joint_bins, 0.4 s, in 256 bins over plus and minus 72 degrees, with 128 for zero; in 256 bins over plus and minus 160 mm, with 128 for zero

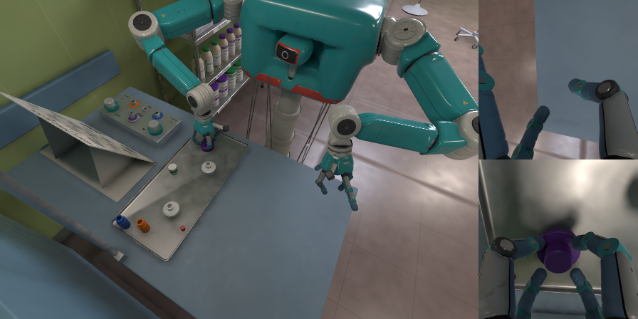R joints 65 54 -86 114 71 -71 119, 370 -209 891, 0 1 -100, 74 -67 -1, 46, tips 0 -30 123, 29 0 123, 0 30 123, -29 0 123. L joints 57 56 -63 123 -124 103 25, 418 272 993, 27 28 -92, 66 -75 -4, 36, tips 0 25 124, 96 0 108, 0 -24 123, -96 0 108. Torso joints 538. Base. Camera 847 160 1578, -54 -25 -81, -46 89 3

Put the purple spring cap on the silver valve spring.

128 128 128 128 128 128 128 83 128 131 128 125 128 128 128 125 128 131 128 128 128 128 128 128 128 128 128 73 128 128 128 128 128 128 128 128 128 128 128 128 128 128 128 128
